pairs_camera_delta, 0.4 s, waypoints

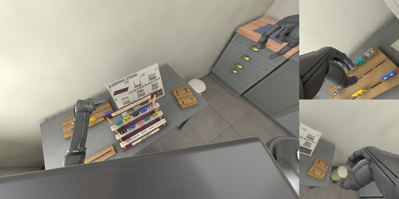R 352 -147 326, 0 51 86, -15 -85 50, 36, tips 13 15 104, 20 63 105, 5 63 105, -9 34 56, -18 32 50. L -364 54 713, -7 53 84, 57 71 -40, 19, tips 13 -23 104, 20 -55 105, 6 -55 105, -8 -34 55, -18 -33 50. Base. Camera 1575, 0 -51 -86

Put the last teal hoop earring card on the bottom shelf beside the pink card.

R: position x=+0 y=+0 z=+0 rotation rx=-0.1 ry=+0.0 rz=+0.0 grip=+1 thumb thumb_x=+0 thumb_y=-1 thumb_z=+0 index index_x=+0 index_y=+1 index_z=+0 middle middle_x=+0 middle_y=+0 middle_z=+0 ring ring_x=+0 ring_y=+0 ring_z=+0 little little_x=+0 little_y=+0 little_z=-1 | L: position x=-49 y=-32 z=+91 rotation rx=+1.1 ry=+4.9 rz=+1.1 grip=+1 middle middle_x=+0 middle_y=+0 middle_z=+0 little little_x=+0 little_y=+0 little_z=+0 | base forward=+0 left=+0 turn_left=+0.0
